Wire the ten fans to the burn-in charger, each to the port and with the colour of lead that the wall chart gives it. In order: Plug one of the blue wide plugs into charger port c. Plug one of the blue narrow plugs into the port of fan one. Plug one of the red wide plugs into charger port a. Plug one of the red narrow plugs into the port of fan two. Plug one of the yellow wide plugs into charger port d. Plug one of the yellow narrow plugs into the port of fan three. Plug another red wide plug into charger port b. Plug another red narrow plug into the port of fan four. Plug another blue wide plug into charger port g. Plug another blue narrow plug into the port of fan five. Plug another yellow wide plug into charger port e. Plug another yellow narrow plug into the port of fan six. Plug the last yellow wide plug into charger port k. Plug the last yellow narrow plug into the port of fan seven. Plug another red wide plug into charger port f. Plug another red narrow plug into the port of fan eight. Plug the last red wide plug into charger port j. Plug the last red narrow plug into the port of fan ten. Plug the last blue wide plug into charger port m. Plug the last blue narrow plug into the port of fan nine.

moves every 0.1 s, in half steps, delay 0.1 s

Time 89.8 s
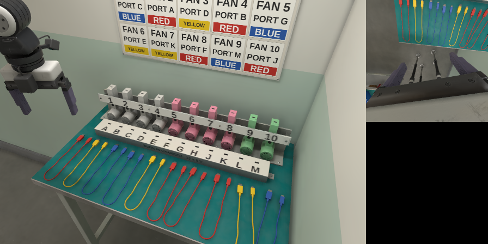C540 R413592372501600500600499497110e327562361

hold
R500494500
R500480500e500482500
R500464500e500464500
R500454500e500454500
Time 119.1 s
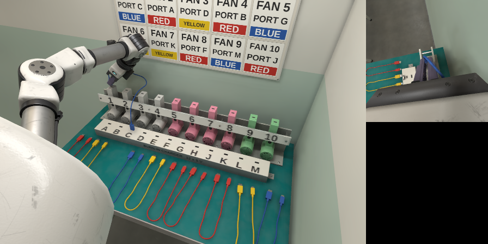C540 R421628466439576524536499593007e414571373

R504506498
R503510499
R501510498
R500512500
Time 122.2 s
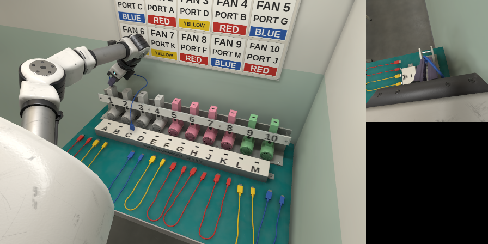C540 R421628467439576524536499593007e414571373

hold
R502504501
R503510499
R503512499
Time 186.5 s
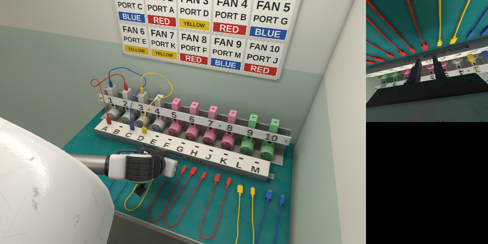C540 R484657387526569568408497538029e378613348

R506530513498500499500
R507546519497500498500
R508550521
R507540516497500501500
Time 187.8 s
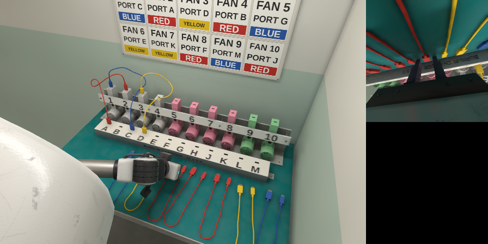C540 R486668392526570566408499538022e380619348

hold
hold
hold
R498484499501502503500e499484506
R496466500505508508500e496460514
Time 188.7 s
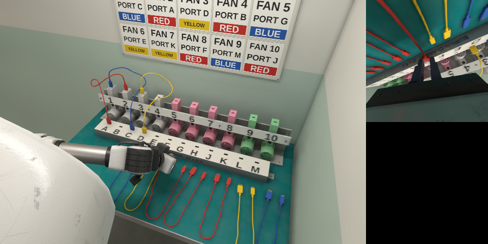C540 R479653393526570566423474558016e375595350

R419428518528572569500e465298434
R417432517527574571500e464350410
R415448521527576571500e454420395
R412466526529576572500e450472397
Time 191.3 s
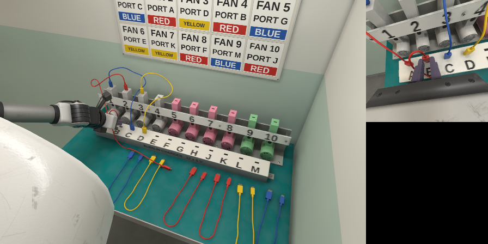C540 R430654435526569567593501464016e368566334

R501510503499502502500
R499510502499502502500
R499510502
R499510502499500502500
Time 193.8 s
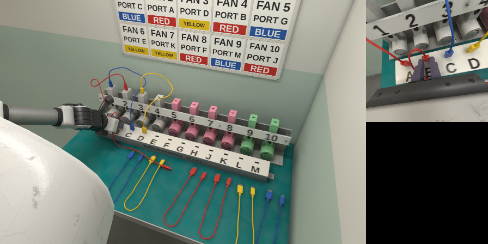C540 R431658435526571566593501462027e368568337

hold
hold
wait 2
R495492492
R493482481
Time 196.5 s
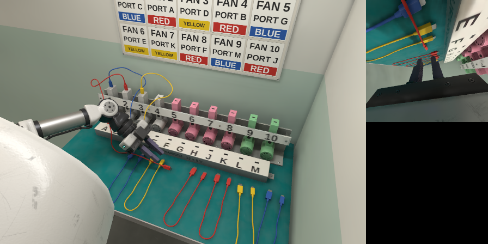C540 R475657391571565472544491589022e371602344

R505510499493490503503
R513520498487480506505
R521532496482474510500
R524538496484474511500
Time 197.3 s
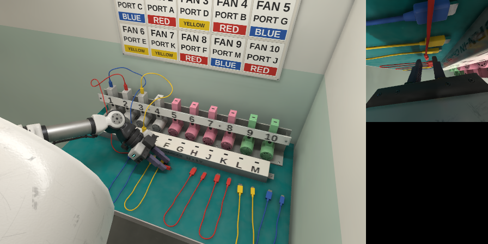C540 R480667390571566477526505596027e373603346

R501506498
R500502500
hold
R500500500500500500473
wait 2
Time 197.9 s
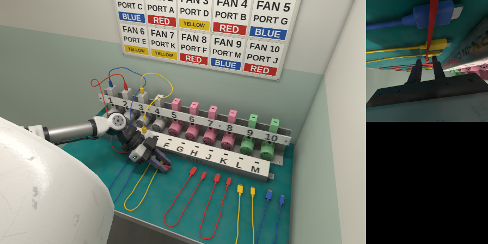C540 R480668390571566477526505596027e373603346

hold
hold
hold
hold
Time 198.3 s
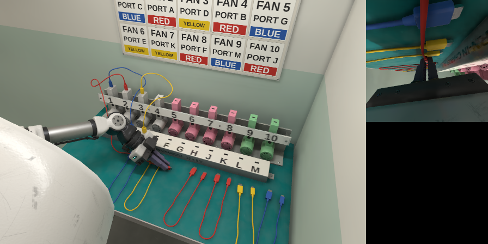C540 R480668390571566477526505596007e373603346

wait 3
R500486500501500503500
R497466501501500505500
R492436502506502518500e500414512
R485414502512504531500
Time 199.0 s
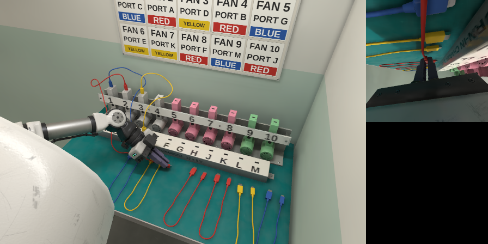C540 R479662390568570478526505596007e373595347

R474400508519506549500
R468398511522506563500
R461396514525508574500e571334515
R460394520525510578500e571390518
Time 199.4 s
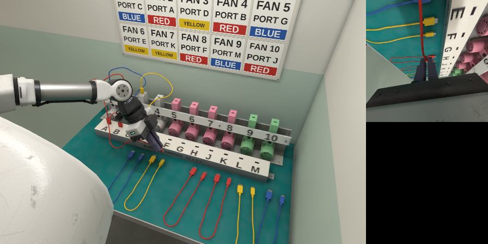C540 R473641392533594488529502596007e382560350

R465404542526508577500e575442534
R474416569526506572500e585472552
R486432592525506567500e598496567
R496442610523506561500e608506569
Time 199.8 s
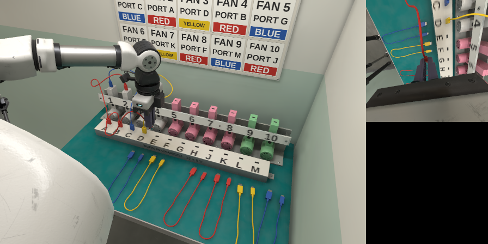C540 R468623404484599505533500594007e398552359

R502454619521504557500e619500559
R506462621521504553500
R510476618518504544500
R513494616514504534500
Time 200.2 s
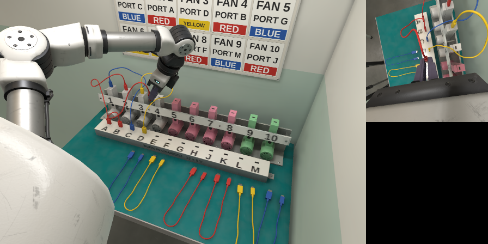C540 R469615424453587518535500594007e416552367

R513516602510502525500
R514534581507502516500
R510546553504502509500
R505554531
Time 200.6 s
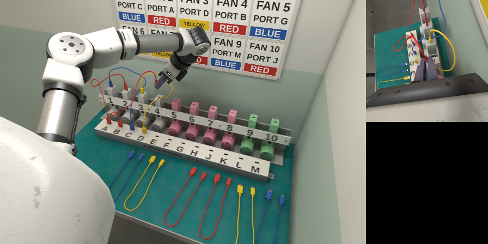C540 R472618444441577524536499593007e437559374

R502548515e515520507
R502532508
R501516503
hold
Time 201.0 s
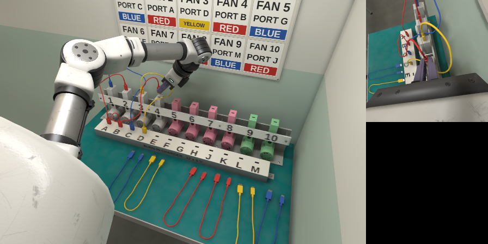C540 R473625446440576524536499593007e440562375

hold
hold
R500500500
hold
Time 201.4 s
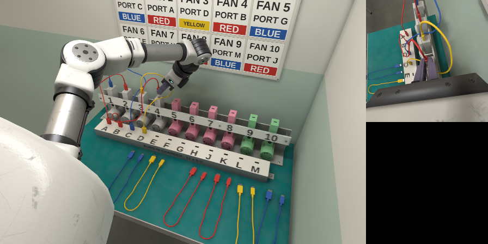C540 R473625446440577524536499593007e440562375

hold
R500504500
R500508500
R500512500501498498500
R500512500
R500512500
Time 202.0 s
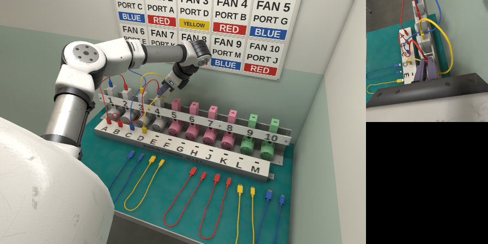C540 R473627446441577524536499593007e440563376

R500510500
R501510498
R501512498
R499514502
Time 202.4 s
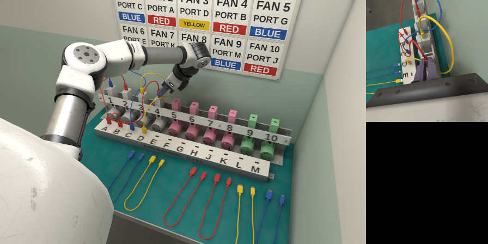C540 R473628446440576524536498593007e440564376

R496516502
R496516502
R497514501
hold
hold
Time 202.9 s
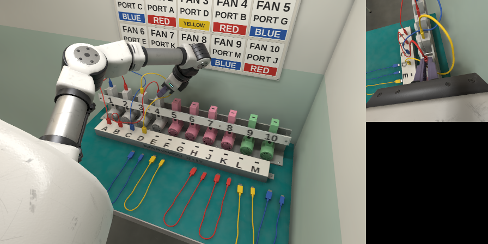C540 R472629446440576524536498593007e440564376

R499518502
R497520501
R497522501
R497518501
hold
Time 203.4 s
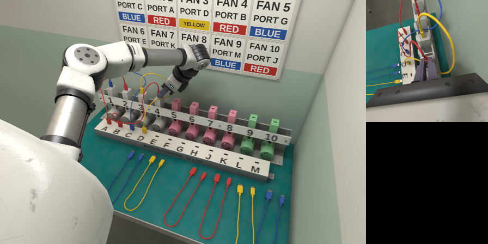C540 R472630446440576524536498593007e440565376

hold
R500508500
R503500499
hold
hold
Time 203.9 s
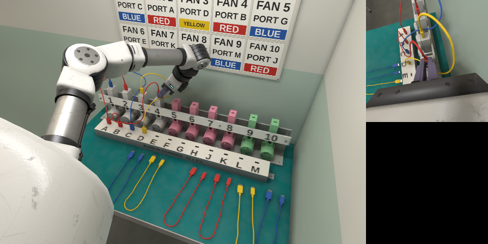C540 R472630446440577524535499593007e440565376

R501498498500500500514
hold
hold
hold
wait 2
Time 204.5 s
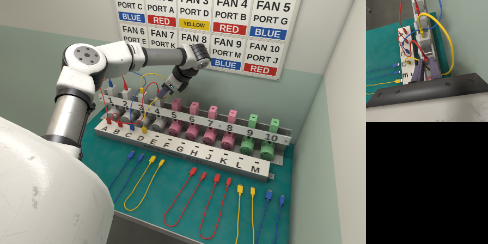C540 R473629446440577524536499593021e440564376

hold
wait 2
R504486500500502496500
R510468499501504487500
R515438498503508469500
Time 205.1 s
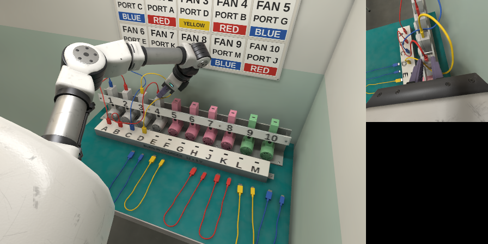C540 R474627446444579525537497593021e438562375

R518416497502512450500
R513398494501518433500e374476468
R504396486500522423500e353500461
R484414465500516427500e349512452
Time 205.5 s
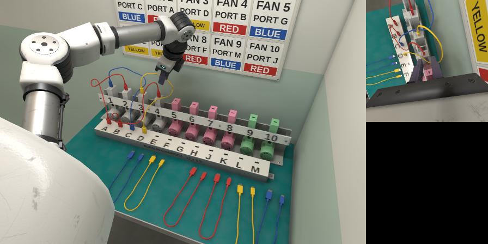C540 R476608444484594530542479588021e416557369

R471440440498504438504
R461474415496488457500
R454500399492476471506
R450514390489470479500
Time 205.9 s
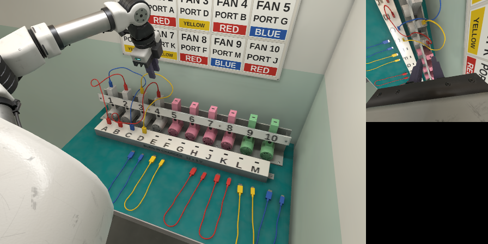C540 R469601429513595529529468590027e391559357

R448518389487468483500
R446520389489466484500
R447526395489462484503
R452544414494452480500
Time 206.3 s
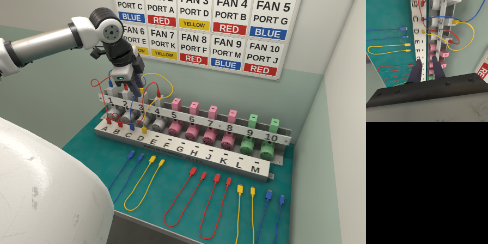C540 R458604407518595527503472596030e374561341

R458566439500440474500
R460590466506426464500
R463604484510416457500e444570423
R464610494513414452500e449594426
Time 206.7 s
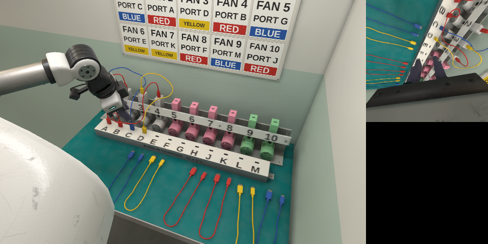C540 R450621399524588540451475584030e361570324

R467610496512418449500e459624433
R474606500511428451500
R481602505512440458500
R489596510511456471500
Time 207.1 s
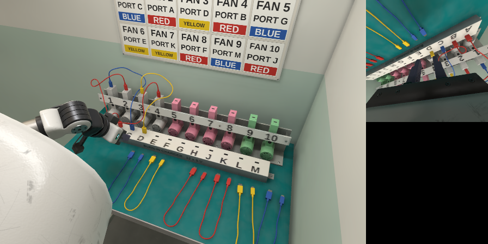C540 R444643399526576560412493547030e355597312

R495582511508470484500
R498560511507482493500
R500540507504488498500
R500520504
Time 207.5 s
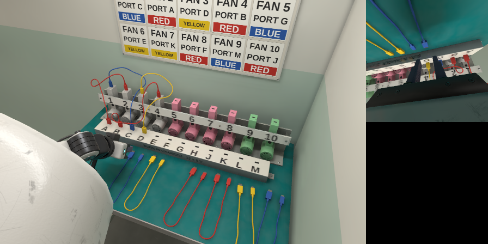C540 R444656401522570567405499532030e358615308

R499506502500498500500
hold
hold
hold
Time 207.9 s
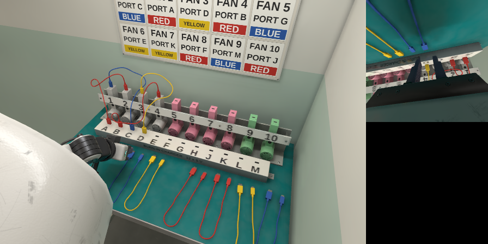C540 R444657401522570568405499531030e358616308

R504516505e500506507
R507530511501502498500e505516508
R507546519e510530506
R506550520501500498500e513532506
R507542516
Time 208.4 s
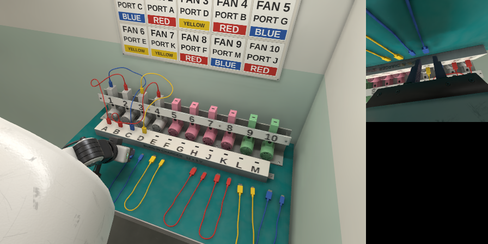C540 R445663404523570568405500532030e360621309

R504526509
hold
R500502500
hold
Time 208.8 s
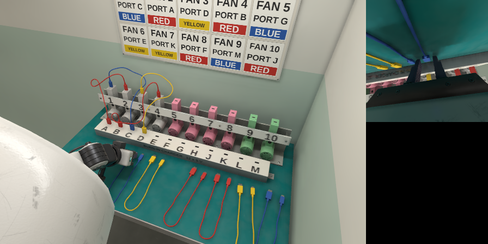C540 R446668406523570568405500532030e361623310

R500500500500500500470
hold
hold
hold
hold
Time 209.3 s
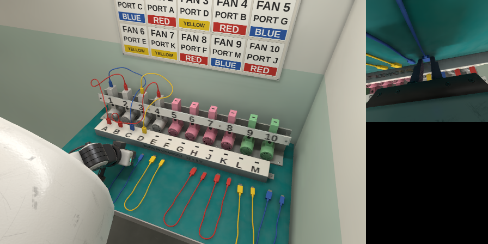C540 R446668406523570568405500532016e361623310

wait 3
R500484500
R500462500501502503500
R499428497501506505500
R499400497501510510500e480418525
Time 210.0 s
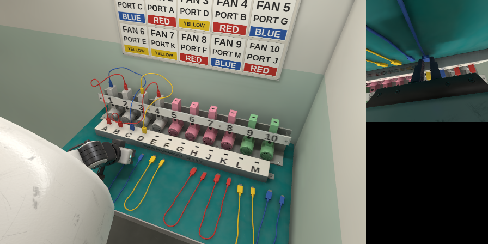C540 R446663406523570568406499533016e360618311

R499380497502516515500e480390530
R499374497505522522500e483378525
R499372497506526525500e490372517
R499374497506528525500
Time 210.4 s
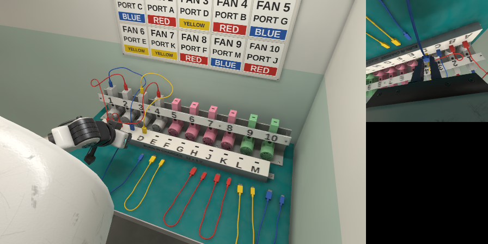C540 R445639405522571567411487544016e356595316

R502374497506528525500
R499372497506528525500
R499374497506528525500e508398484
R498374499506528525500e510410483
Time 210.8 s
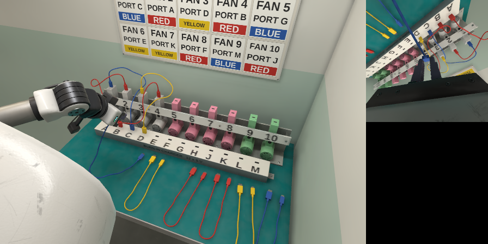C540 R445613404522572566425470559016e357572315

R498374499507528523500e513430487
R499374497507528523500
R500372500510530522500
R503374499513530524500
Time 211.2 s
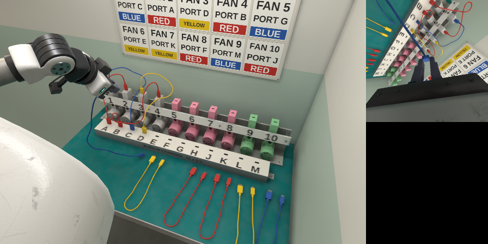C540 R445587403523573565444455570016e360560313

R519390495514528523500
R542412488515524518500
R580450476511518513500e530480558
R610482466505512510500e541494593
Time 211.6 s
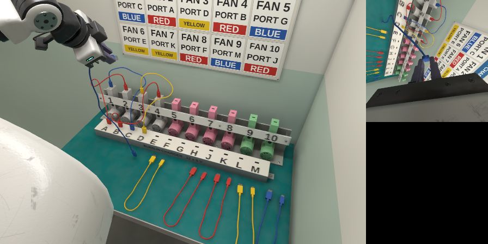C540 R451566402525570567465442574016e365553318

R633504459505508508500e561500622
R638510458503506507500e581498632
R640512455503506507500e601500637
R639512454503506507500e622502633
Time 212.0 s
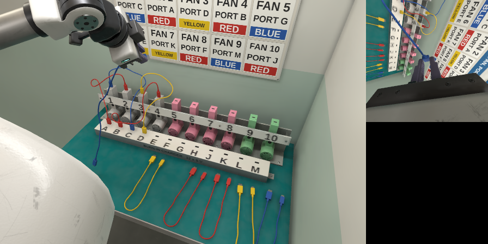C540 R478566393525570567473438574016e380552344

R640512455503506507500e635492613
R640510455501508505500e645482589
R640510455503508507500e650476569
R640510455504508505500e655484557
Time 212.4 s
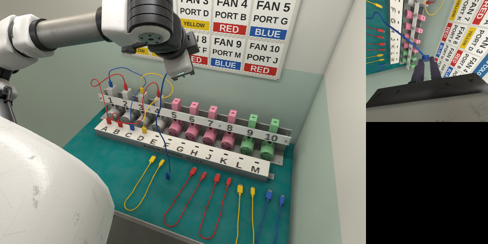C540 R506568384525570567479436574016e409549363

R637514457503508507500e651480536
R627522458503510507500e637480518
R591544466504514512500e603512519
R551570477508520517500e563538524
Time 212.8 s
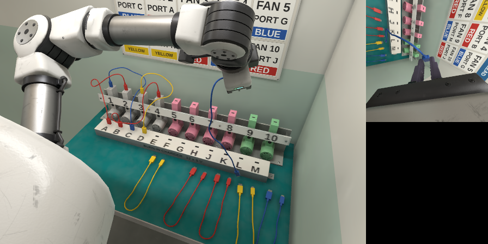C540 R533572375525569567486434573016e437547369

R510600492509526524500e516548524
R486614496509530527500
R472624499510532530500
R469624500510532530500
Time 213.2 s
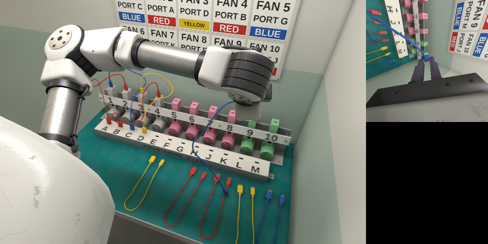C540 R535592373526569568511428569016e437556373

R465620504511534532500
R454612510511536535500
R436598520515542540500
R420586531517546545500e417524494
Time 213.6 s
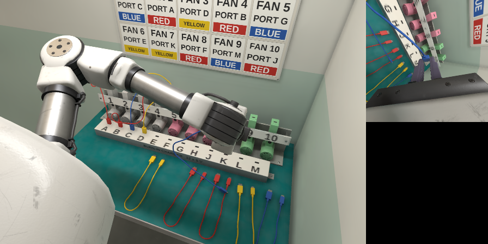C540 R527616375526569567544429556016e429560373

R409578538517550548500e399528485
R405576540516552550500e397508472
R404574542518554551500e401496463
R405570540520554552500e406504461
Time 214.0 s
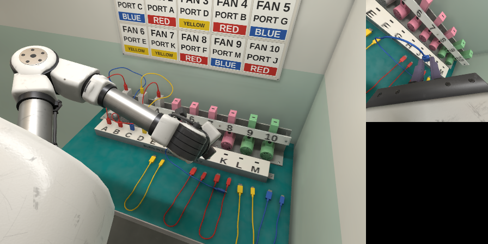C540 R508633383526569567580446525016e409562369

R410570543520552552500e421506464
R422566551519550549500e434508466
R452554567518548546500e460514480
R486540580516546543500e494514499
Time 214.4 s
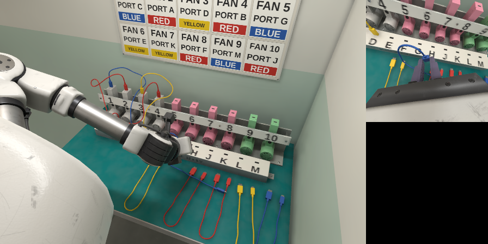C540 R491647392526569567596477486016e396565362

R512528584511534535500e526502516
R521522574507522523500
R518516551504512512500
R511510528
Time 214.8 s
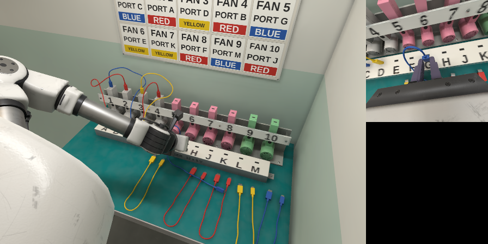C540 R493652408526570567593500464016e401565366

R504506512
hold
hold
hold
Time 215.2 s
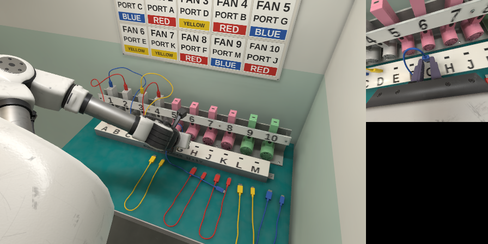C540 R494654411526570567593501463016e401566366

hold
hold
hold
hold
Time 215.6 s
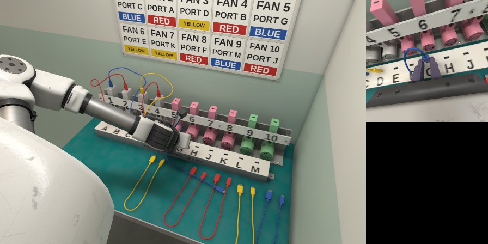C540 R494653411526569567593501463016e401566366

hold
hold
hold
hold
